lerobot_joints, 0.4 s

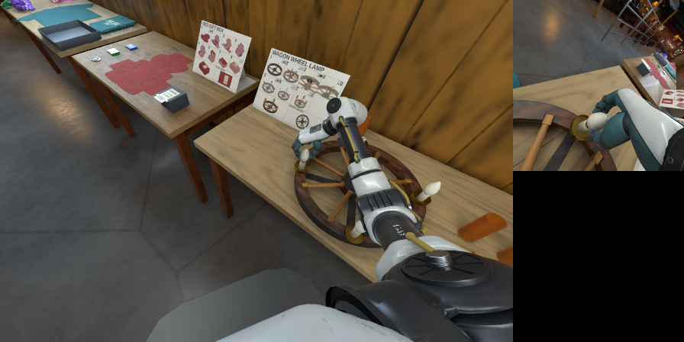R joints 31 34 76 64 -91 -60, 514 -386 918, 0 0 -100, 54 84 -1, 27, tips 15 26 124, 23 68 126, 7 67 125, -10 43 56, -22 42 51. Torso joints 407. Base. Camera 69 -30 1503, 58 -21 -78, -34 -94 0
{"j1.pos": 30.6, "j2.pos": 34.2, "j3.pos": 76.0, "j4.pos": 63.6, "j5.pos": -90.9, "j6.pos": -60.0, "grip.pos": 28, "thumb_x.pos": 15.0, "thumb_y.pos": 25.8, "thumb_z.pos": 124.2, "index_x.pos": 23.4, "index_y.pos": 67.7, "index_z.pos": 125.6, "middle_x.pos": 6.5, "middle_y.pos": 67.2, "middle_z.pos": 125.4, "ring_x.pos": -10.5, "ring_y.pos": 42.6, "ring_z.pos": 56.1, "little_x.pos": -22.2, "little_y.pos": 42.3, "little_z.pos": 51.0, "t1.pos": 406.7, "forward.pos": 0.0, "left.pos": 0.0, "turn_left.pos": 0.0}

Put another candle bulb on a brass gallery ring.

{"j1.pos": 15.4, "j2.pos": 31.9, "j3.pos": 96.8, "j4.pos": 36.7, "j5.pos": -73.6, "j6.pos": -6.1, "grip.pos": 12, "thumb_x.pos": 17.5, "thumb_y.pos": 38.6, "thumb_z.pos": 121.2, "index_x.pos": 22.0, "index_y.pos": 58.4, "index_z.pos": 123.3, "middle_x.pos": 6.4, "middle_y.pos": 60.9, "middle_z.pos": 123.3, "ring_x.pos": -10.7, "ring_y.pos": 43.2, "ring_z.pos": 55.7, "little_x.pos": -21.5, "little_y.pos": 41.4, "little_z.pos": 51.6, "t1.pos": 406.7, "forward.pos": 0.2, "left.pos": 0.0, "turn_left.pos": 0.0}
